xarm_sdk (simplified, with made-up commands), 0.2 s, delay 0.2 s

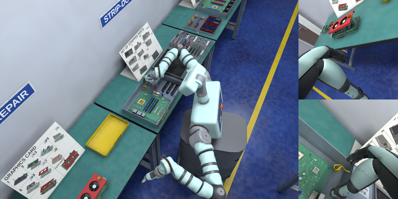R 505 -214 114, 0 0 -100, 91 -41 0, 67, tips 13 0 105, 17 80 106, 4 80 105. L 319 488 113, -1 0 -100, -87 -50 0, 81, tips 13 10 103, 18 -89 104, 3 -90 105. Base. Camera 143 913 1511, 19 -57 -80, -97 -23 -6
right.set_servo_cartesian([504.8, -213.5, 114.0, 179.8, 0.1, 66.0])
right.set_gripper_position(710)
right.move_thumb(12.9, -0.3, 104.9)
right.move_index(17.5, 79.5, 105.6)
right.move_middle(3.8, 79.7, 105.3)
left.set_servo_cartesian([318.7, 488.3, 113.0, 179.8, 0.2, -59.9])
left.set_gripper_position(850)
left.move_thumb(12.7, 10.3, 103.3)
left.move_index(17.8, -89.1, 104.3)
left.move_middle(3.4, -89.5, 105.2)
base.move(0.0, 0.0, 0.0)

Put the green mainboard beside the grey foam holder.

right.set_servo_cartesian([485.3, -110.0, 112.8, 179.7, -0.4, 71.0])
right.set_gripper_position(712)
right.move_thumb(13.0, -0.6, 104.8)
right.move_index(17.5, 79.8, 105.5)
right.move_middle(3.8, 79.5, 105.3)
left.set_servo_cartesian([318.7, 488.8, 112.7, 179.8, 0.2, -59.9])
